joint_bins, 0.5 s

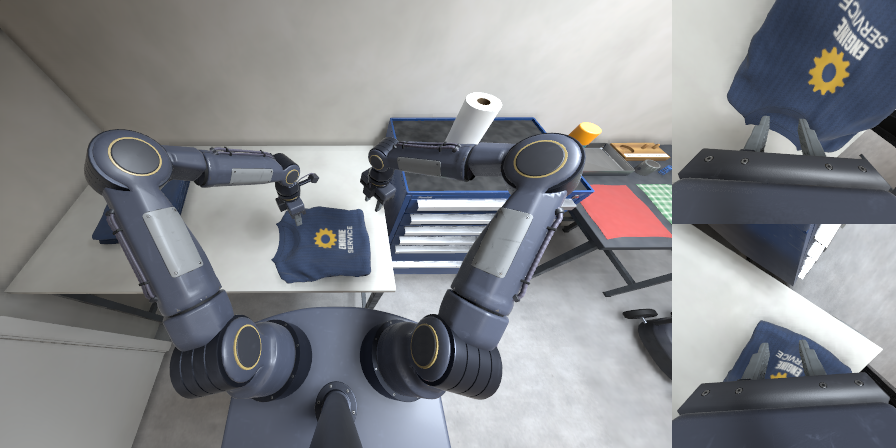R joints 12 49 36 91 -55 62 -79, 524 -128 972, 7 0 -100, -81 -59 -5, 43. L joints 11 47 28 97 -50 56 -16, 487 141 938, -1 0 -100, -88 -48 0, 41. Torso joints 587. Base. Head 0 57. Camera 44 0 1587, 54 0 -84, 0 -100 0

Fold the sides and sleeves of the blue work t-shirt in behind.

129 120 124 132 134 124 177 99 144 139 132 108 118 131 62 94 128 128 128 128 128 128
